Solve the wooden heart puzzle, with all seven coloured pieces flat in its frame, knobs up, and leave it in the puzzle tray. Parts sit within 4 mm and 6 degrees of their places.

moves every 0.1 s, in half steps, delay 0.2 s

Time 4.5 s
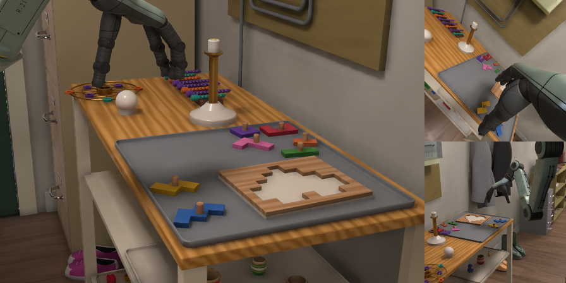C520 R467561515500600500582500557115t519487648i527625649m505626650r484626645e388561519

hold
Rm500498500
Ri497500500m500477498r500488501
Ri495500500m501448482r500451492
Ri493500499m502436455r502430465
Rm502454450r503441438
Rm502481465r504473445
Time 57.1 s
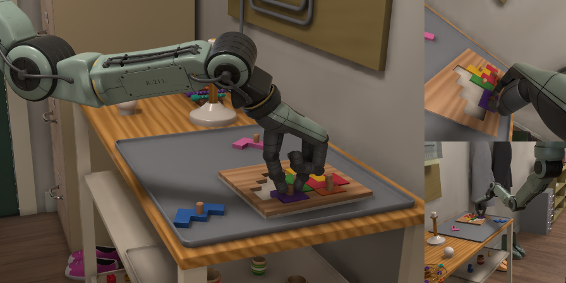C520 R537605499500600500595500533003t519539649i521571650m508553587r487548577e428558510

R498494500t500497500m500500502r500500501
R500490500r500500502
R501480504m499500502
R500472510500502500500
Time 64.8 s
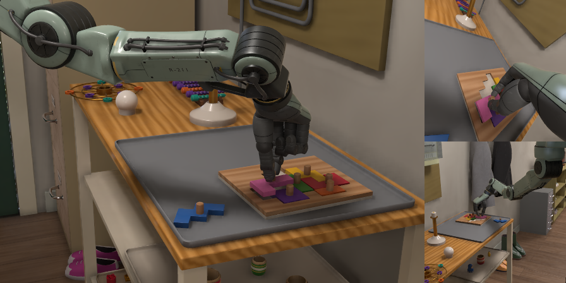C520 R529602507500600500548500588002t520540649i522569650m508553587r487548577e438543505

R500508500
R500508500
R500506500
R500504500500502500500
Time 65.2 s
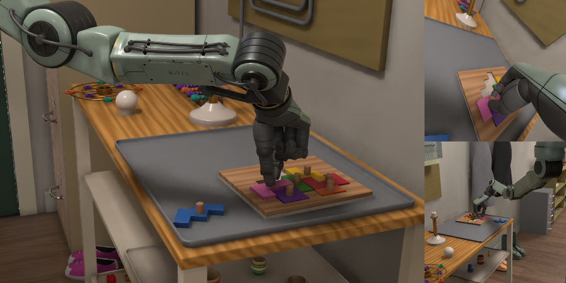C520 R530604507500600500548500588002t520540649i522569650m508553587r487548577e438542505

R500502500
R500502500
hold
hold
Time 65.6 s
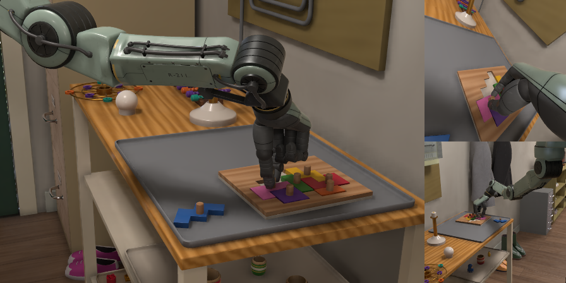C520 R530605507500600500549500587002t520540649i522569650m508553587r487548577e438543505

Ri500499500m500500499r500500499
R500498500t500501500
Rt500499500i500501500m500500501r500500501
Rm500500501r500500501
Rt500499500i500501500
Rt500498500i500502500
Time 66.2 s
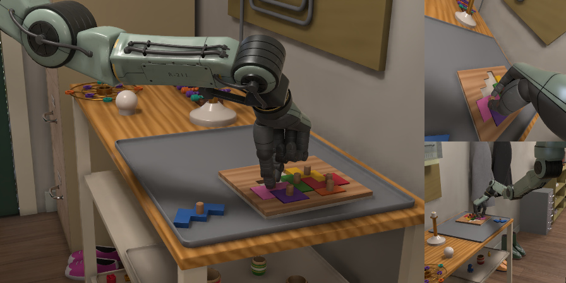C520 R530605507500600500549500587003t519540649i521570651m508553586r487548577e438542505

Rt500497500i499503500
R500494500t500496500i499506500
R500490500t500498500m500500501r500500501
R498480498m500500502r500500502
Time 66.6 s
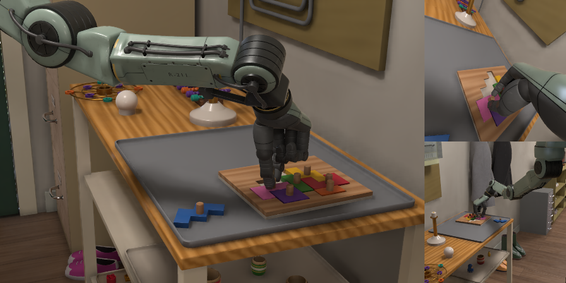C520 R530605507500600500549500587006t519537649i521572650m508553587r487548578e438542505

R493472497
R478476485
R462486473500502500500
R443494460500504500500
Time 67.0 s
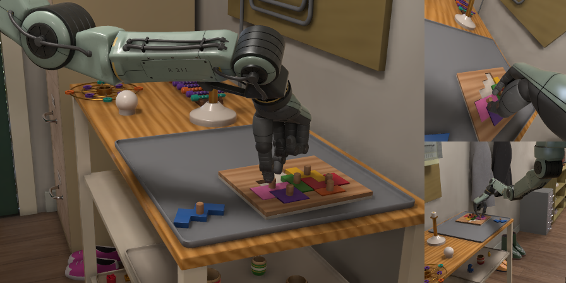C520 R529601506500600500549500587010t519535649i521576650m508553589r487548579e438544505

R429498448500504502500
R423502443502504502500
R423502443500504502500
R425504447500504502500
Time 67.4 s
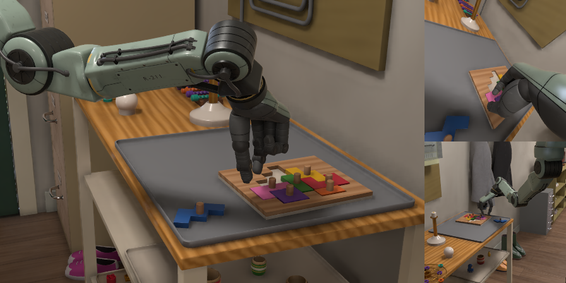C520 R517599498501600500551500586010t519535649i521576650m508553589r487548580e428555502

R434504451
R452506465500502502500
R470510478
R486508490
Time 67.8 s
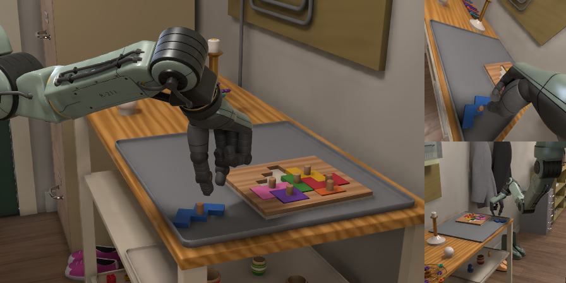C520 R501600486501600500553499585010t519535649i521576650m508553589r487548580e417564499

R495504497
R500502500
hold
hold
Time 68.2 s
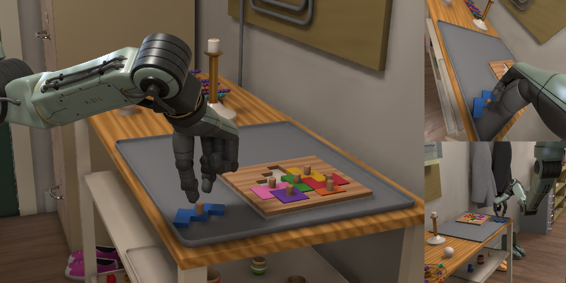C520 R497601483500600500554500584010t519535649i521576650m508553589r487548580e414565498

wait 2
R500502500
R500504498
R502512498
R502518500
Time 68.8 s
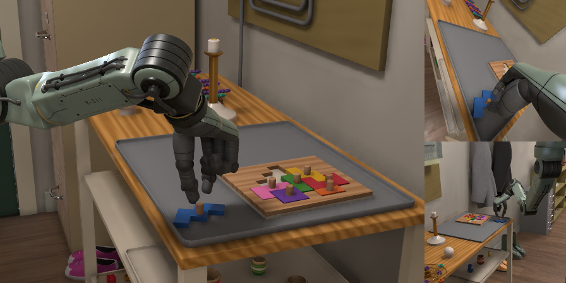C520 R497601483500600500554500584010t519535649i521576650m508553589r487548580e414565498

R500522500
R500520500t500502500i500497500
R500514500t500506500i501494500
R500506500i501494500
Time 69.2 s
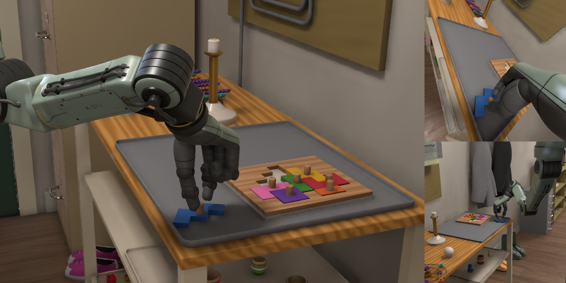C520 R497605483500600500554500584010t519535649i521576650m508553589r487548580e414566498

R500502500t500505500i501494500
Rt500505500i500494500
Rt500501499i500497499
Rt500502499i500497498m500499498r500500498
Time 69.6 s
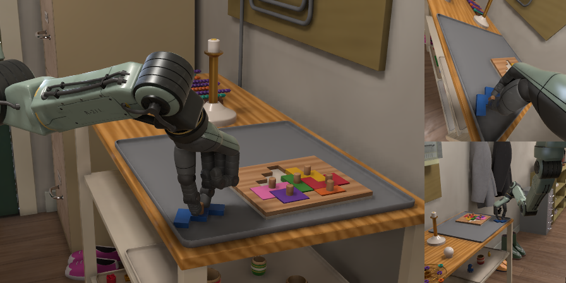C520 R498607483500600500554500584002t519541649i522570651m508553589r487548580e414566498

Rm500499497r500500497
Rm500500497
Rm500500498r500501498
hold
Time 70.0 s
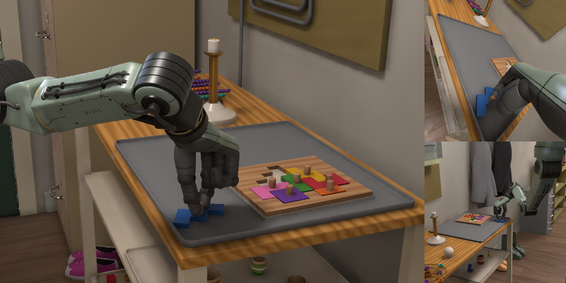C520 R498607483500600500554500584001t519540649i522569650m508552588r487548578e414566498

R500498500
R500494500
R500488500
R500474502500502500500
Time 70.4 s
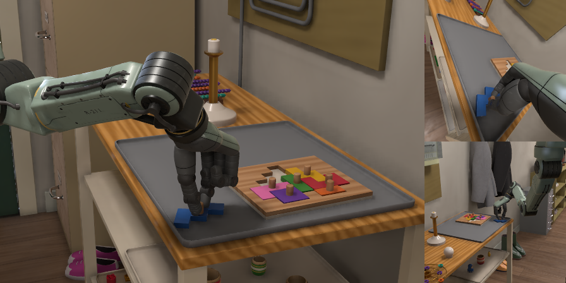C520 R498607483500600500554500584001t519540649i522569650m508553586r487549576e414566498

R500460502500504500500
R505458505500512500500
R510464513500524500500
R515478522500538500500
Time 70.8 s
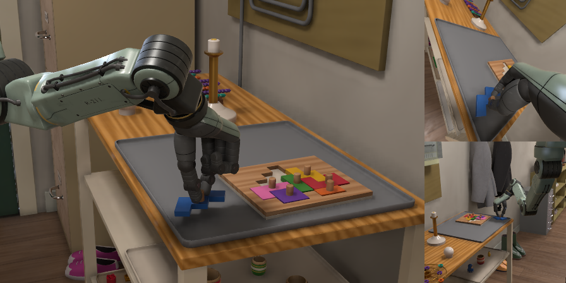C520 R498600483500600500556500583001t519540649i522569650m508553586r487549576e414566498

R520490527500550500500
R523498531500558500500
R525500531500562500500
R527500530500562500500
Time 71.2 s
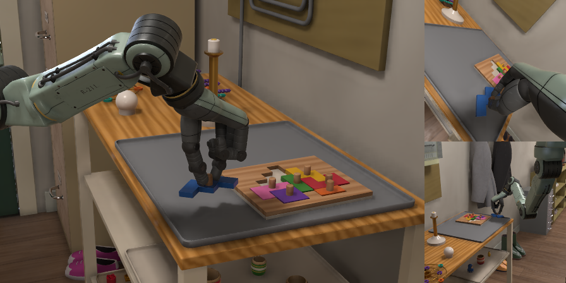C520 R502596488500600500580500561001t519540649i522569650m508553586r487549576e411570502

R527500530500560498500
R525500533500560498500
R525502533500562500500
R525500531498562500500
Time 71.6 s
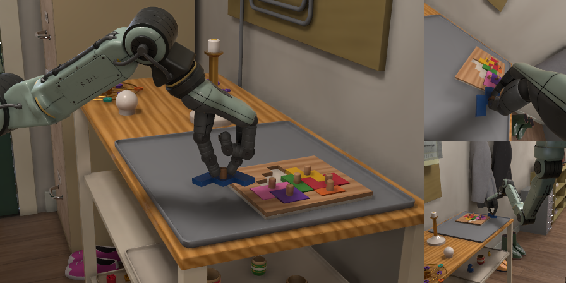C520 R508596495500600501599500517001t519540649i522569650m508553586r487549576e407575512

R525500531498560500500
R525500533498560500500
R527500532498562500500
R527500532500562500500
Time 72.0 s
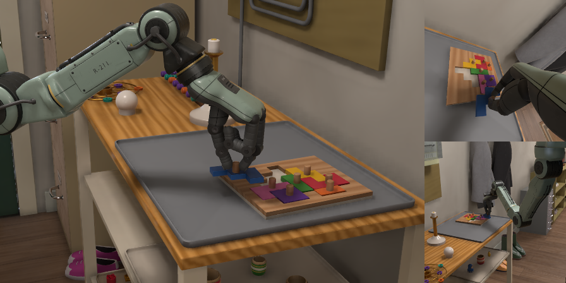C520 R513596501500600501595501470001t519540649i522569650m508553586r487549576e408577521

R525500533500562500500
R525500533498562500500
R527500532498560500500
R527500530498560500500
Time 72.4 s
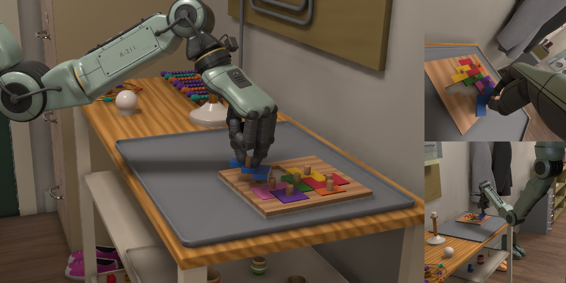C520 R519596509500600501571501429001t519540649i522569650m508553586r487549576e414574530

R525500531500560500500
R523498529500556500500
R522498525500550500500
R520500523500546500500
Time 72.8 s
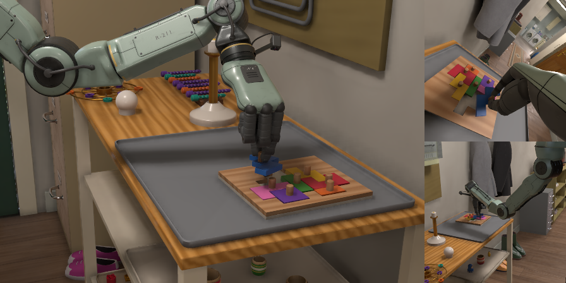C520 R525596515500600500531500405001t519540649i522569650m508553586r487549576e426564537

R517502522500540500500
R512502514500528500500
R505504507500514500500
R500506502
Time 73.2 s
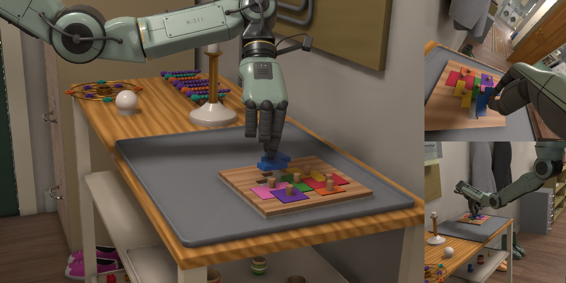C520 R529597520500600500499500400001t519540649i522569650m508553586r487549576e439549542

R500504500
hold
R500502500
hold
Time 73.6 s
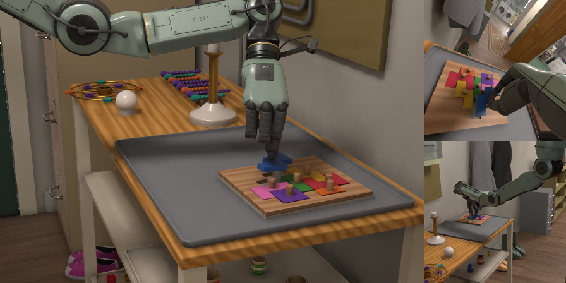C520 R529598521500600500495500400001t519540649i522569650m508553586r487549576e441545543

hold
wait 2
R500500500502502500500
hold
R498502500506500497500
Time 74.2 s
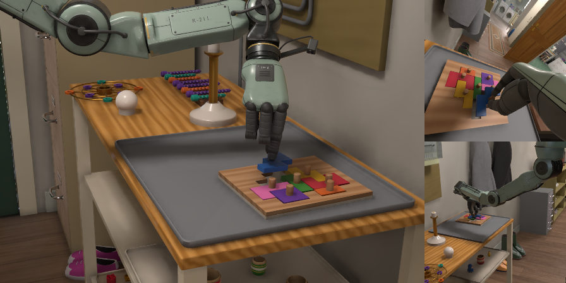C520 R529598521500600500495500400001t519540649i522569650m508553586r487549576e441545543

R498506500507500495500
R498512500505502495500
R498514500504502497500
R498516500
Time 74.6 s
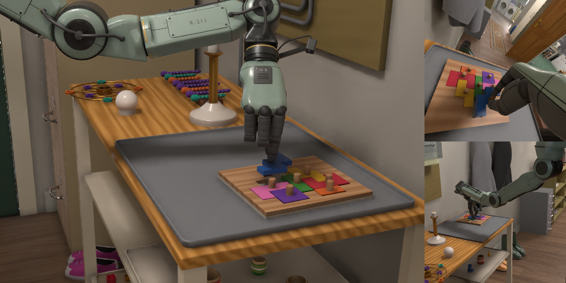C520 R529599521503600504494504400001t519540649i522569650m508553586r487549576e440547542

R500516500
R500512500
R500510500
R500508500
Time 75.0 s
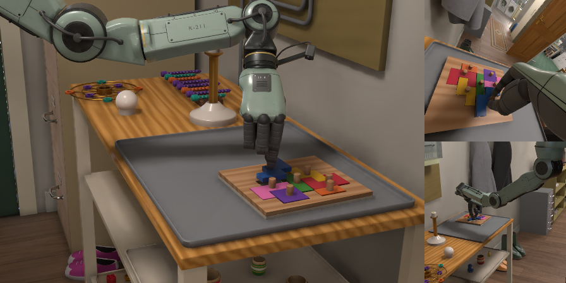C520 R529603521503600505493505400001t519540649i522569650m508553586r487549576e439548541

R500508500
R500508500
R500506500
R498504500
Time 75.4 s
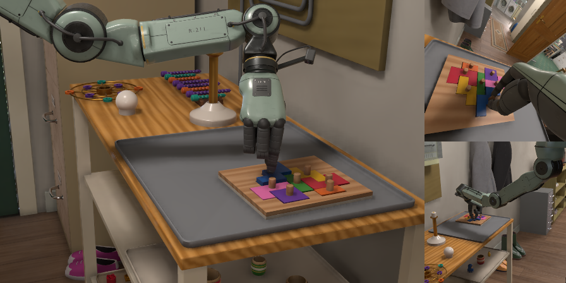C520 R529605521503600505493505400001t519540649i522569650m508553586r487549576e439548541

R498504500
R500502500
hold
hold
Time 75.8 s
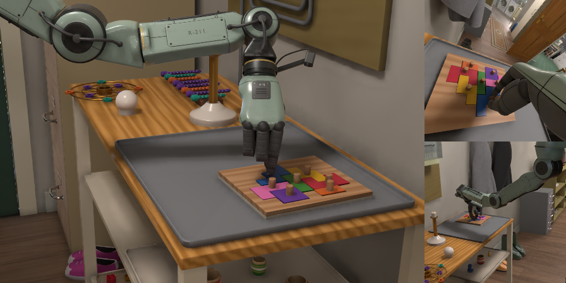C520 R529606521503600505493505400001t519540649i522569650m508553586r487549576e439548541

hold
Rt500501500i500499500
R500498500t501500500i500499500
Rt500499500i500501500
hold
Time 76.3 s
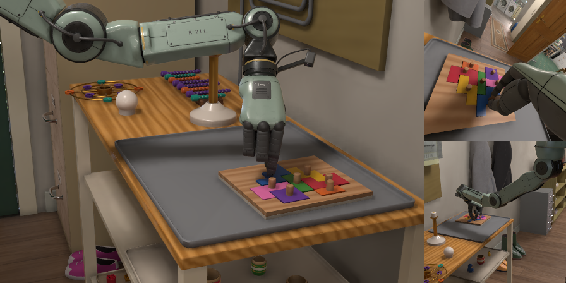C520 R529606521503600505493505400002t519540649i521569650m508553586r487549576e439548541

Rt500499500i500502500
Rt500499500
Rt500496500i499505500
R498496500i499505500m500500501r500500501
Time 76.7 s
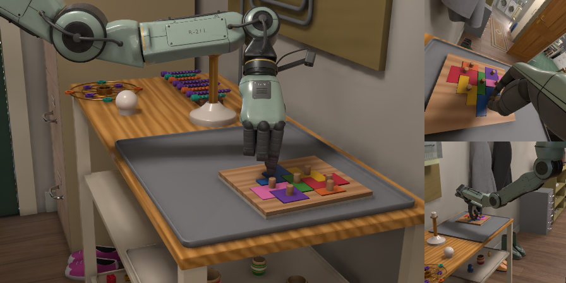C520 R529605521503600505493505400003t519539649i522570650m508552586r487549576e439548541

R498492500t500498500m500500502r500499503
R500482500m500500503
R500468502498500500500
R500450502496502503500t500497500i499504500r500500501
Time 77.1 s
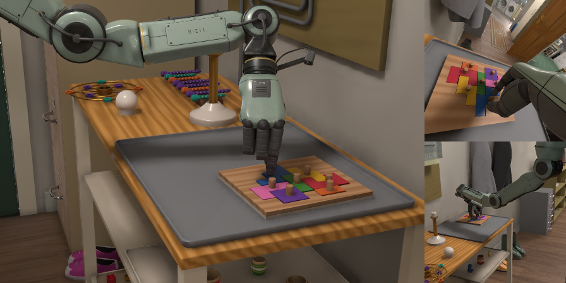C520 R529605521503600505493505400009t519535649i521575650m508553587r487549577e439548541

R500436500496502503500t500493500i499508500m500500501r500500501
R502428500496500503500t500490500i499510500
R500428502496500503500t500489500i499511500
R500436502496500503500i499508500
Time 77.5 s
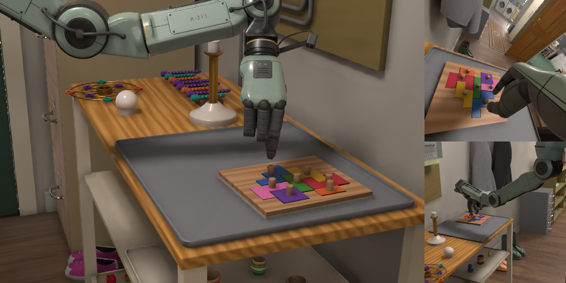C520 R529594521503600503493503400014t519533649i520579650m508553589r487548579e440546542

R500450502496500503500
R500468500
R500484500
hold
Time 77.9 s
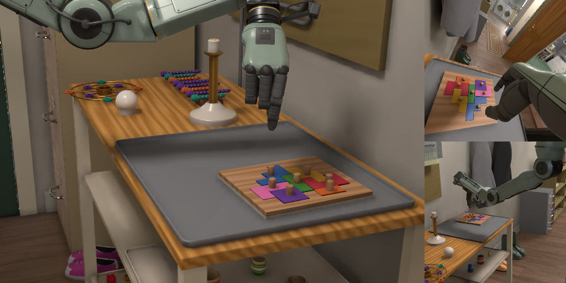C520 R529580521501600500493500400030t519522649i519590650m508553590r487548580e443542543

R500498500
hold
hold
hold
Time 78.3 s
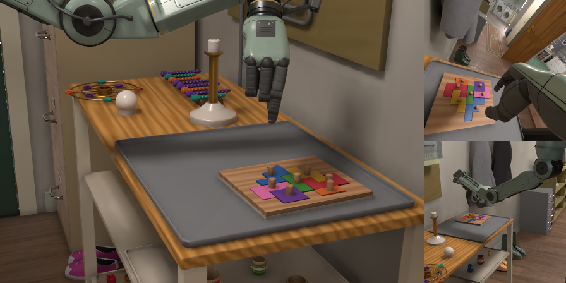C520 R529578521501600500492500400030t519522649i519591650m508553590r487548580e444541543

hold
hold
hold
hold
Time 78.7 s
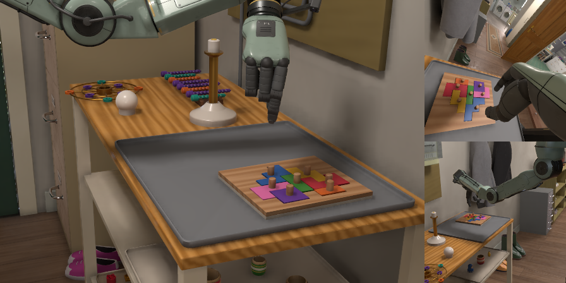C520 R529578521501600500492500400030t519522649i519591650m508553590r487548580e444541543

hold
hold
hold
hold
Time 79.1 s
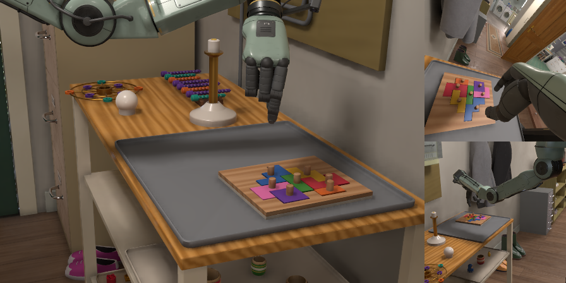C520 R529578521501600500492500400030t519522649i519591650m508553590r487548580e444541543

done
